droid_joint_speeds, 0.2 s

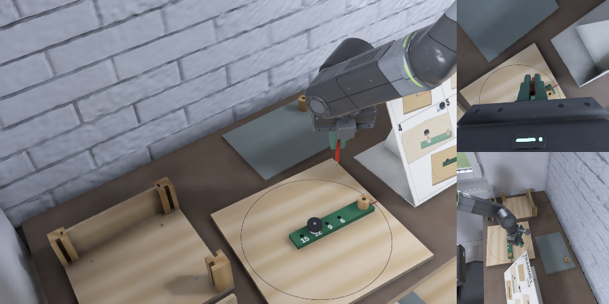R joints -3 32 97 -15 39 49, 557 -69 144, 22 -15 -97, -57 -82 -1, 7. Torso joints 446. Base. Camera 50 483 814, 64 -37 -67, -58 -80 -11

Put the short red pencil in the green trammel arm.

[-0.05, -0.32, 0.79, -0.18, -0.44, 0.27, 1.00, 0.000, 0.000, 0.000, 0.00]
